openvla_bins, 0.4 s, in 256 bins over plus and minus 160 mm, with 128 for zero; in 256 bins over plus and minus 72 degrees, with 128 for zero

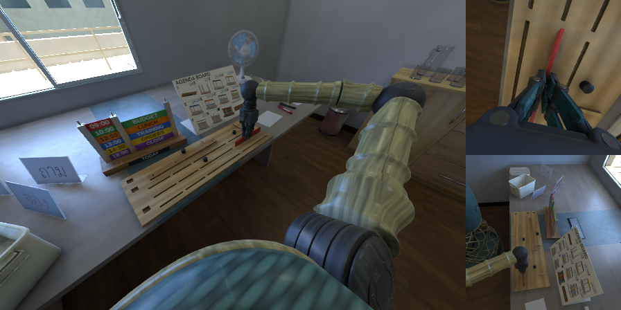R 77 -111 830, 0 72 69, -69 -50 52, 6. Camera 546, 0 -72 -69

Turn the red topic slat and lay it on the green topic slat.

107 98 93 128 142 142 0
